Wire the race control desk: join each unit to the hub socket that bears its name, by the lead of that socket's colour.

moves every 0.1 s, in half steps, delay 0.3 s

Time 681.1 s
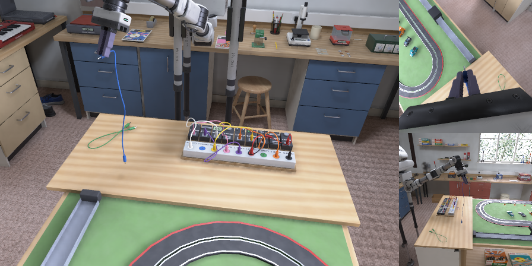C536 R430595472472587459417500556011e500588555

hold
hold
hold
hold
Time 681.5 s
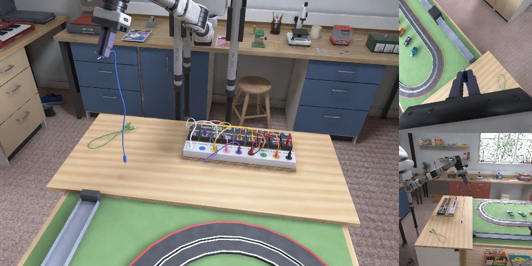C536 R430595472472587459417500556011e500588555

R500504500
R502526501500496500500
R506554501500492500500e542538479
R521590504503484499500e566556470
R539612510506478499500
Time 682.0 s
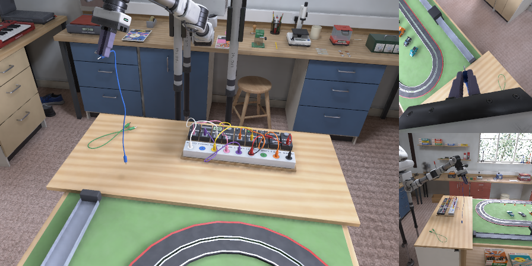C536 R430595473472587458417500556011e501589555

R572608524513474494500
R602588537520474491500
R622568546528474489500
R630560548533474488500
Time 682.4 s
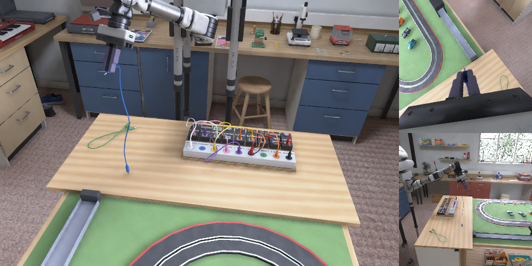C536 R435614474478588457411500545011e517599550

R630560548540476489500e572508517
R629562547544476490500
R625568545547476489500
R619574543549476490500e549522512
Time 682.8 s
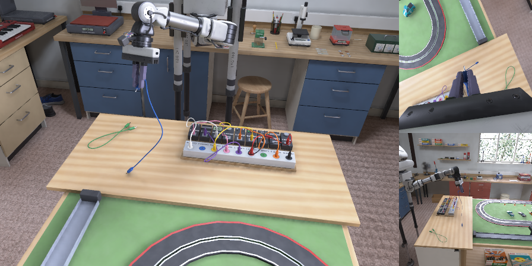C536 R459628483491596472404500528011e534603552

R610584543551476494500e544514513
R602592540550474496500e538510514
R593602536549476497500e529522506
R584608531548476499500e519530500
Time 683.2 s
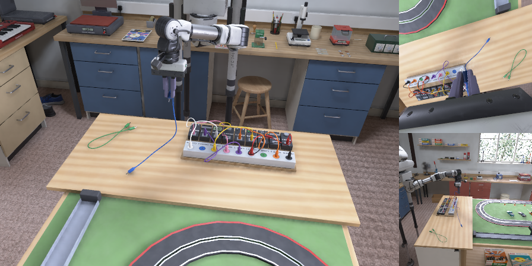C536 R484642491500600502401500512011e545606555

R572614528550478503500e504538493
R564616526549478505500e488546481
R545620519551482506500e464570471
R526624511550486507500
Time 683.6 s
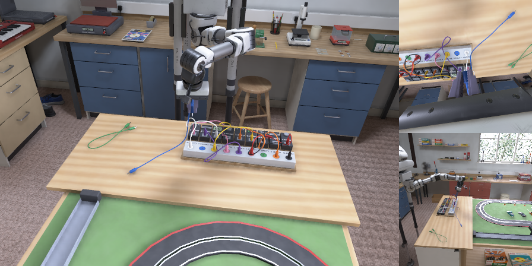C536 R502663498498593536400500494011e549612555

R510624506538492507500
R502612504524496503500
R499584502511498502500
R499556502
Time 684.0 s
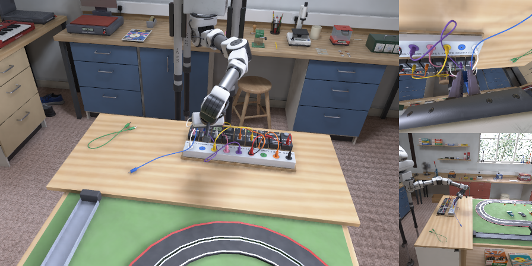C536 R510688502488575565402499482011e540630549

R500528500
hold
hold
hold
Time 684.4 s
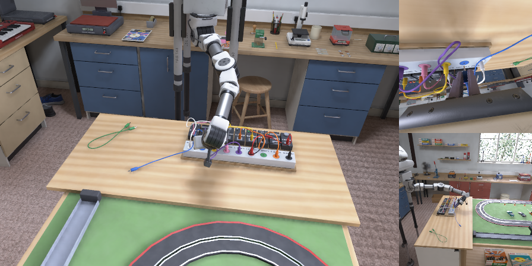C536 R510704502486570570402499481011e534640547

hold
R501506503507500500500e467498489
R500512504513500501500e437498487
R498508503e437490484
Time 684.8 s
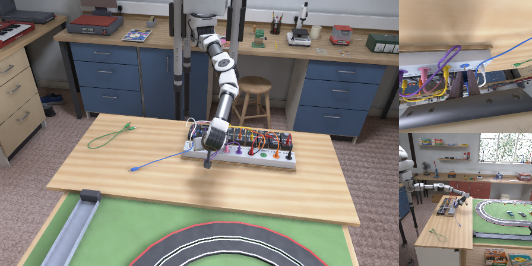C536 R510704502486570570402499481011e534640547

R498502511e490470494
R499500525500500500500e536456506
R498506534e553464509
R495500527e544470509
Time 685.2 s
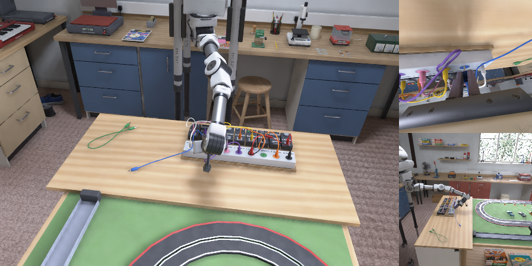C536 R510705503486566574402500481011e525637545

R497500517e527486505
Re515500502
R500504500
R500512500
